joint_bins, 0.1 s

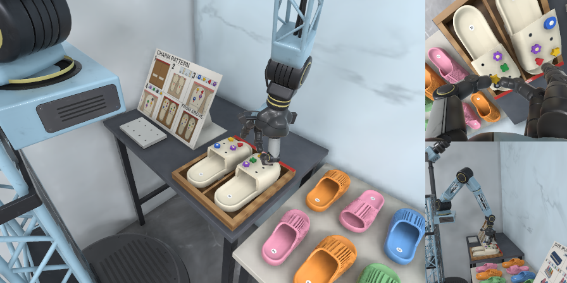R joints 56 52 30 121 128 -27 137, 504 -249 904, -6 9 -99, 53 84 5, 14, tips 0 -21 158, 30 100 173, 0 16 160, -30 105 172. Torso joints 670. Camera -1 -584 1399, 53 59 -61, 75 -67 1

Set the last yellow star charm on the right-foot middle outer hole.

128 128 127 127 132 128 127 0 128 128 128 128 128 128 128 128 128 128 128 128 127
